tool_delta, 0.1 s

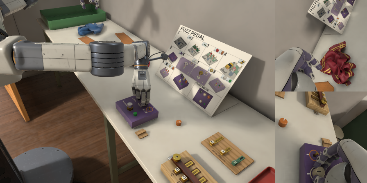R 38 567 698, 0 100 -2, 5 -2 -100, 12, tips 15 32 124, 24 58 125, 6 60 125, -10 43 56, -22 41 51. L -256 300 1184, 1 100 -1, -99 1 14, 36, tips 15 -12 125, 14 -82 125, 6 -44 74, -10 -40 66, -22 -39 60. Base. Camera 627, 1 60 80, 100 -1 0

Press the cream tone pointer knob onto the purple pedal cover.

R500501512500500500488t502521492i498491497m500488494r500499500l500500500 L500499500500500500499t500500500m499500500r500500500l500500501 B500500500
